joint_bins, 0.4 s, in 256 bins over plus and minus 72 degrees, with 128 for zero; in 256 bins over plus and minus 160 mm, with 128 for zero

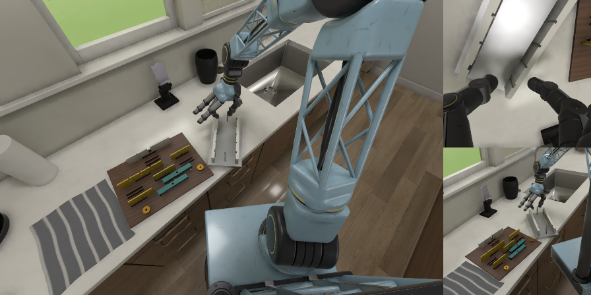R joints 10 24 21 114 2 45 -100, 621 125 1046, -5 17 -98, -31 93 18, 45, tips 0 -42 176, 30 125 157, 0 27 178, -30 123 158. Torso joints 538. Camera 11 196 1676, 55 -6 -83, -11 -99 0

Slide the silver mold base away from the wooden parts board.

129 131 129 124 123 131 119 46 128 134 126 128 126 130 128 120 125 128 126 129 128
